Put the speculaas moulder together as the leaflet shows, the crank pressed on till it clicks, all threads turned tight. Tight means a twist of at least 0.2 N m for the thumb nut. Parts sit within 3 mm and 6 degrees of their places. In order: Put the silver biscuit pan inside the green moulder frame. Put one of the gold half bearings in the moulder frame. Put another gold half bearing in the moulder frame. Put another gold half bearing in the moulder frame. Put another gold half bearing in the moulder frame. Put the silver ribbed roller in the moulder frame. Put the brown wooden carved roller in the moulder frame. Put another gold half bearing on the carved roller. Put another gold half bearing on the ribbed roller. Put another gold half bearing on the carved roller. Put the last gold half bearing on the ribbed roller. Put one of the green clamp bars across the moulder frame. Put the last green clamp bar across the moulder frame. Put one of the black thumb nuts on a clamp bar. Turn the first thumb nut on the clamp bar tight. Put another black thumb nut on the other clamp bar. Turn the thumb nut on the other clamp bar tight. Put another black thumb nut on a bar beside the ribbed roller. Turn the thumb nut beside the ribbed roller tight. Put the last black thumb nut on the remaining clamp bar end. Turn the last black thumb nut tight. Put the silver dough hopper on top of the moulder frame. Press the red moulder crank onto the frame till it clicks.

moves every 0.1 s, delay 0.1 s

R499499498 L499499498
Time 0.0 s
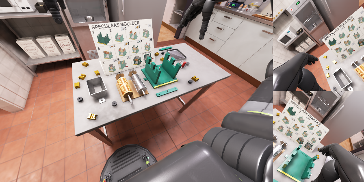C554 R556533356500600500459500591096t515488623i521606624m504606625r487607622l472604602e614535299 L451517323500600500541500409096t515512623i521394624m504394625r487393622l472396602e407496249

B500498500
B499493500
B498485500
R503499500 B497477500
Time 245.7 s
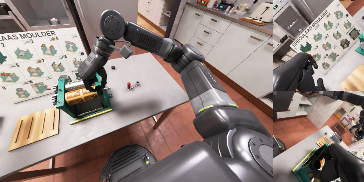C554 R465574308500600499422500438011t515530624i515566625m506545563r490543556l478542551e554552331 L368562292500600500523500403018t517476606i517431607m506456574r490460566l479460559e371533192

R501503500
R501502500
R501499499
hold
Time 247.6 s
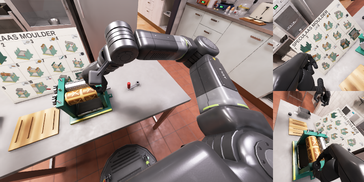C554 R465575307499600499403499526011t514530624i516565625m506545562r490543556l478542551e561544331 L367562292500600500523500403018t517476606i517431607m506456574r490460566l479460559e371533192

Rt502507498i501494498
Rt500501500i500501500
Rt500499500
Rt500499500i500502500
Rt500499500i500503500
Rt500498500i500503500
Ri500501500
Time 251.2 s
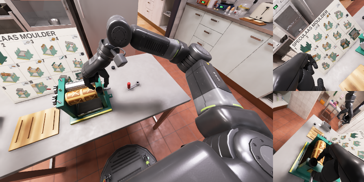C554 R462576311500600499406500467020t515523624i515571626m506544574r490541566l478540559e559551331 L367563292500600500523500403018t517476606i517431607m506456574r490460566l479460559e371533192

R512498473501494500500
R527499488t506505500i500501500e522500498
R524499510t506508500e524501498
R509499528t502502500e511502499
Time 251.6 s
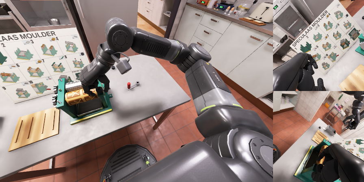C554 R467576304500600501408500460021t515522624i515571626m506544574r490541566l478540559e559551331 L368562292500600500523500403018t517476606i517431607m506456574r490460566l479460559e371533192

R489500525499500500500t499500500e490502501
R476500511t499499500i499493499e477498502
R479500488i500493499
R494498471i500498500
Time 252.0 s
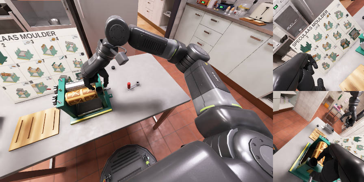C554 R462576311500600499408500460020t515523624i515572626m506544574r490541566l478540559e558551331 L367563292500600500523500403018t517476606i517431607m506456574r490460566l479460559e371532192

R513498474
R527498489t506505500
R523499510t506508500
R509500528t502503500
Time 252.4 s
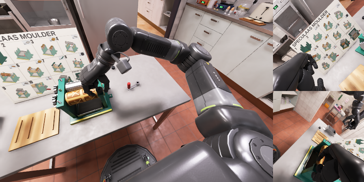C554 R467576304500600500408500460021t515522625i515571626m506544574r490541566l478540559e559550331 L368562292500600500523500403018t517476606i517431607m506456574r490460566l479460559e371533192

R490500525t500501500
R477500511t499499500i499493499
R479500488i500494499
R494499471i500499500e490494501
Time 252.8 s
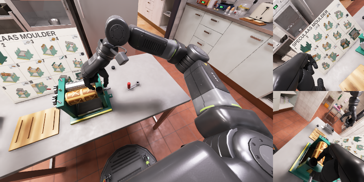C554 R462576311500600499408500460020t515523625i515571626m506544574r490541566l478540559e558552331 L367563292500600500523500403018t517476606i517431607m506456574r490460566l479460559e371533192

R513498474e509495500
R527498489t506505500e524499498
R523499510t506508499
R508500527t502503500
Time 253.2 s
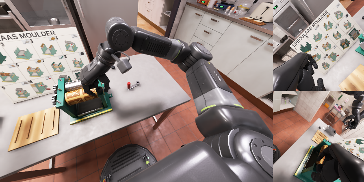C554 R467575304500600500408500460021t515522625i515571626m506544574r490541566l478540559e560550331 L368562292500600500523500403018t517476606i517431607m506456574r490460566l479460559e371533192

R490500525t500501500
R477500512t499499500i499494499
R479500489i500494499
R494499471i500499500
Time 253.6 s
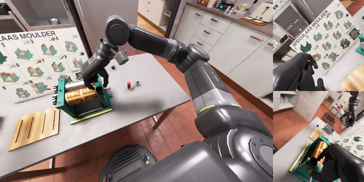C554 R462576311500600499408500460020t515523625i515571626m506544574r490541566l478540559e558551331 L367563292500600500523500403018t517476606i517431607m506456574r490460566l479460559e371532192

R513498473
R527498488
R523499510t506508500
R509500528t502503500e511501499
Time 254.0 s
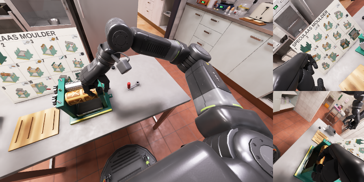C554 R467576304500600500408500460021t514522624i515571626m506544574r490541566l478540559e559551331 L368562292500600500523500403018t517476606i517431607m506456574r490460566l479460559e371533192

R490500525t500501500
R477500511t499499500i499493499
R479499488i500493499
R494499471i500498499
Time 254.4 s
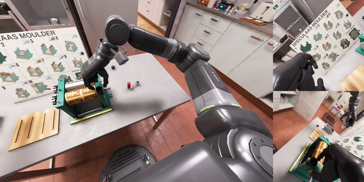C554 R462576310500600499408500460020t515523625i515571626m506544574r490541566l478540559e558551331 L368562292500600500523500403018t517476606i517431607m506456574r490460566l479460559e371532192

R513498473i500500499
R527499489t506505500i500501500
R524499510t507508499
R508500528t502503500
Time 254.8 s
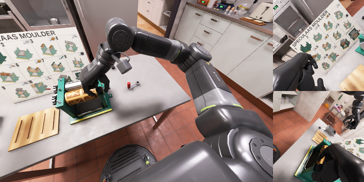C554 R467576304500600500408500460021t515522625i515571625m506544574r490541566l478540559e559550331 L368562292500600500523500403018t517476606i517431607m506456574r490460566l479460559e371533192

R489499525t500501500e491499501
R476500511t499499500i499493499e478495502
R479500488i500494499
R494499471i500499500
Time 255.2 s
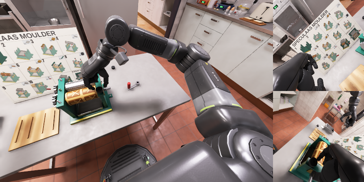C554 R462576310500600499408500460020t515523624i515571625m506544574r490541566l478540559e558551331 L367563292500600500523500403018t517476606i517431607m506456574r490460566l479460559e371533192

R508498477
R513498496t506506500
R510499510t506509500
Rt503507500
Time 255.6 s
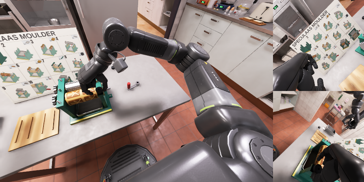C554 R464576306500600500408500460022t515521625i515571625m506544574r490541566l478540559e557550331 L368562292500600500523500403018t517476606i517431607m506456574r490460566l479460559e371533192

Rt500501500
R502499500t499499500
Rt499498500
R503498499
